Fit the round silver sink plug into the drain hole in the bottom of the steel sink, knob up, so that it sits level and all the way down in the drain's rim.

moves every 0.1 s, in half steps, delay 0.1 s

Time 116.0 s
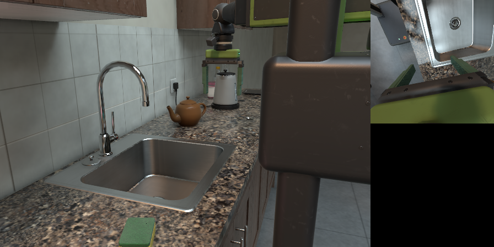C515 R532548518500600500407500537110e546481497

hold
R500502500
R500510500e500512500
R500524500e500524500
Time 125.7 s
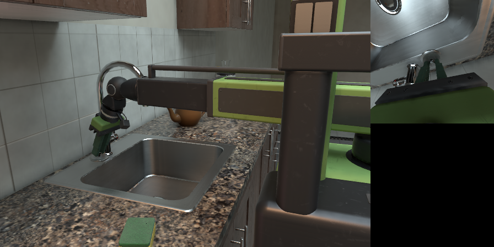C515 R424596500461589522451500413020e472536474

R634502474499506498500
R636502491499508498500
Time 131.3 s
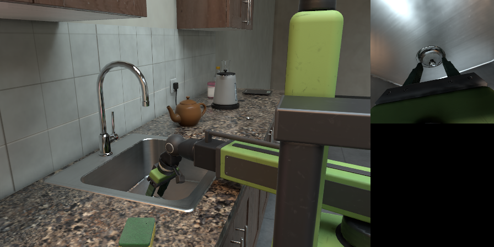C515 R467645508465589528438500421060e511585474

R500470500e498470501
R500454500e502456499
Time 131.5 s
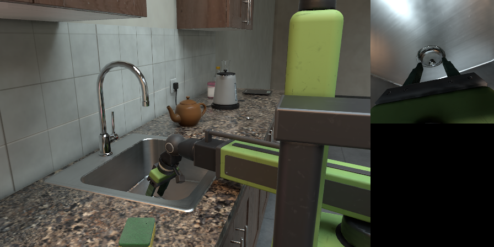C515 R467644508465589528438500421060e511583474

R500438500e505446496
R500430500e508444494
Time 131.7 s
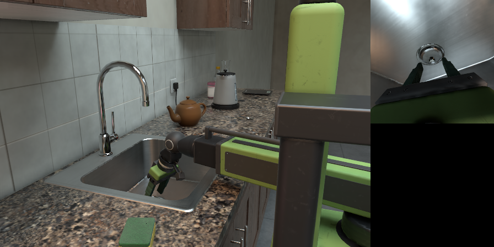C515 R467640508465589528438500421060e511578474

R500432500e506442495
R500434500e503444497
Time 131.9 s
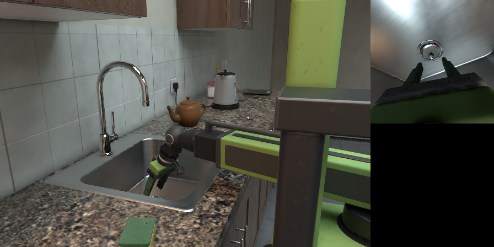C515 R467635508464589528438500421060e511576474

R500436500e502444499
R500434500e502444499
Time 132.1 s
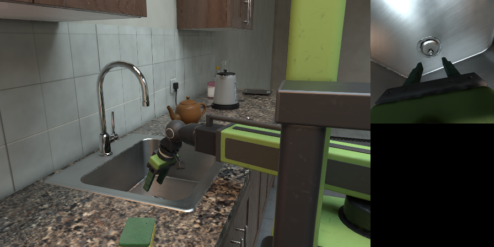C515 R467630508463589528438500421060e511571473

R500436500e500444500
R500434500e502444499
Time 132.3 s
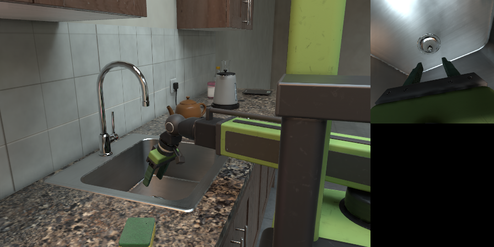C515 R467625508463589528438500421060e511566473

R500438500e498444501
R500448500e494444505
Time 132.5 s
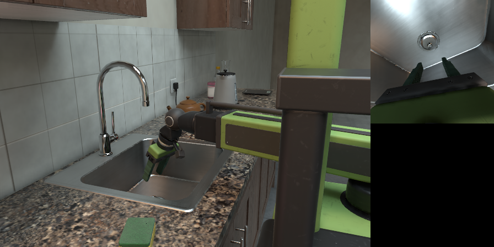C515 R467620508463589528438500421060e511561473

R500464500e492460506
hold
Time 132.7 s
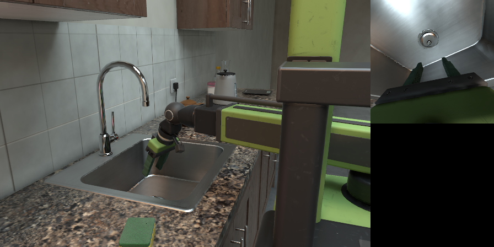C515 R467616508464589528438500421060e511556474

hold
hold
